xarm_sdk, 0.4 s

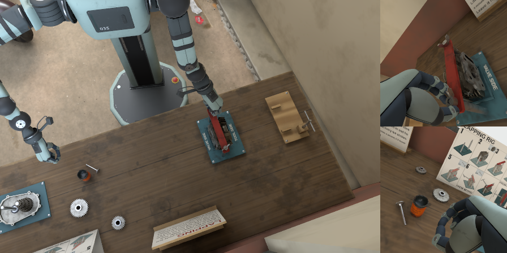R 537 -284 113, 0 37 -93, 100 -2 -1, 0, tips 14 33 90, 17 42 91, 6 37 57, -8 35 51. L 439 324 148, -2 0 -100, -78 -63 1, 14, tips 13 -25 105, 20 -54 106, 6 -49 105, -8 -34 55. Base. Camera 879 213 1335, -31 2 -95, 12 99 -2
right.set_servo_cartesian([537.3, -284.4, 113.1, -179.5, -21.8, 88.8])
right.set_gripper_position(0)
right.move_thumb(14.2, 32.8, 90.0)
right.move_index(17.1, 42.0, 90.5)
right.move_middle(5.7, 37.2, 57.3)
right.move_ring(-8.2, 35.1, 50.7)
left.set_servo_cartesian([439.0, 324.5, 147.6, 179.4, 0.8, -51.1])
left.set_gripper_position(150)
left.move_thumb(12.7, -24.6, 104.8)
left.move_index(20.1, -53.7, 105.8)
left.move_middle(5.5, -49.2, 105.2)
left.move_ring(-8.2, -34.1, 55.0)
base.move(0.0, 0.0, 0.0)

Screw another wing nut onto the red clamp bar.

right.set_servo_cartesian([537.8, -284.6, 112.6, -179.5, -21.8, 88.8])
right.move_thumb(14.8, 35.6, 88.6)
right.move_index(17.2, 40.3, 89.6)
right.move_middle(5.7, 37.2, 57.4)
right.move_ring(-8.2, 35.1, 50.8)
left.set_servo_cartesian([440.0, 324.1, 146.8, 179.0, 0.5, -91.5])
left.set_gripper_position(0)
left.move_thumb(14.0, -38.0, 100.3)
left.move_index(18.9, -46.5, 103.6)
left.move_middle(4.6, -43.7, 102.6)
left.move_ring(-8.2, -34.1, 53.0)
base.move(0.0, -0.1, 0.0)
